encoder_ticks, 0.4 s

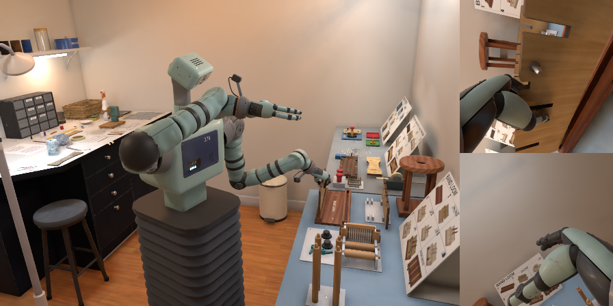R joints 101 61 -55 129 -151 77 -43, 422 14 582, 31 92 -22, 94 -34 -7, 81, tips 13 -10 103, 18 89 104, 3 90 105. L joints -10 15 34 120 24 -86 5, 289 569 102, -14 53 -84, -95 -31 -4, 2, tips 13 -30 104, 21 -45 106, 5 -45 105. Torso joints 338. Base. Camera 948 -880 818, -61 73 -33, 78 62 -6
3193,2745,1425,3519,326,2924,1564,81,13,-10,103,18,89,104,3,90,105,1937,2216,2436,3418,2325,1072,2108,2,13,-30,104,21,-45,106,5,-45,105,338,0,0,2048

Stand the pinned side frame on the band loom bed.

3194,2746,1425,3519,326,2925,1564,81,13,-10,103,18,89,104,3,90,105,1928,2216,2429,3405,2316,1098,2101,0,21,-74,71,12,-18,90,3,-24,90,338,0,0,2048
